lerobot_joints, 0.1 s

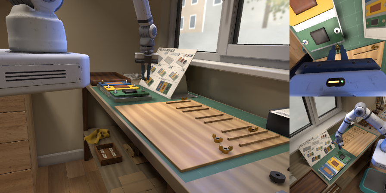R joints -13 46 105 0 29 -48, 569 118 116, -1 0 -100, 87 -49 0, 15. Torso joints 610. Base. Camera -95 -633 270, 64 73 -24, 76 -65 5
{"j1.pos": -13.0, "j2.pos": 46.4, "j3.pos": 105.4, "j4.pos": -0.1, "j5.pos": 28.5, "j6.pos": -47.7, "grip.pos": 13, "t1.pos": 609.6, "forward.pos": 0.0, "left.pos": 0.0, "turn_left.pos": 0.0}

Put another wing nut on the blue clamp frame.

{"j1.pos": -18.2, "j2.pos": 48.9, "j3.pos": 99.1, "j4.pos": -0.2, "j5.pos": 32.2, "j6.pos": -40.0, "grip.pos": 0, "t1.pos": 609.6, "forward.pos": 0.0, "left.pos": 0.0, "turn_left.pos": 0.0}
